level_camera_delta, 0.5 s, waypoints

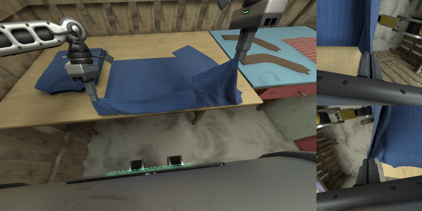R 258 196 310, 5 90 -43, -10 43 90, 2. L -242 320 239, 6 84 -54, 10 -55 -83, 2. Base. Head -6 57. Camera 1211, 0 84 54, 100 0 0

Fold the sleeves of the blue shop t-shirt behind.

R497523520495500500498 L499506512493500499498 B500500500 E500499
